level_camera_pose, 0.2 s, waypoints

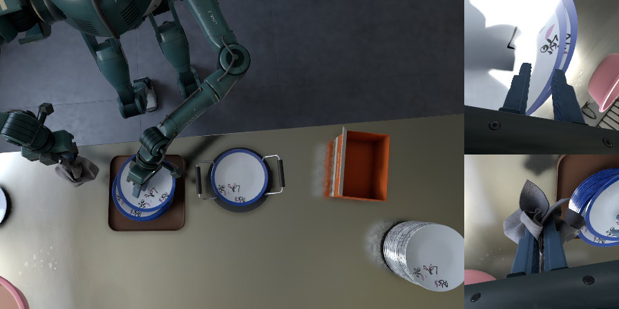R -466 970 122, 3 98 -17, 98 1 21, 7. L -296 1086 36, -36 72 -59, -39 -70 -60, 24. Base. Camera 2000, -2 99 13, 100 2 0
R383743280503598483598501521007 L426772259464572441461430440024 B500500500

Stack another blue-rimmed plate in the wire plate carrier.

R383742280503598483598501521006 L428765263462569438463428442024
